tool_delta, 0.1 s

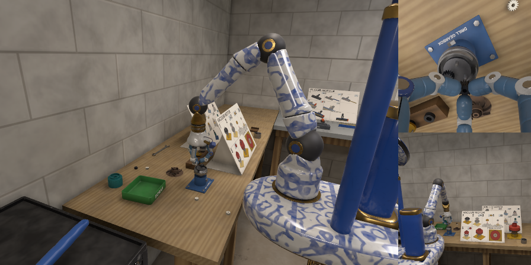R 10 447 908, 3 100 5, -99 3 -14, 11, tips 0 -13 132, 12 7 132, -12 7 132. Base. Camera 1416, 1 32 95, 100 -3 0

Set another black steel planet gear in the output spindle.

R500500506500500500489t500506496i492496495m508494494 B500500500
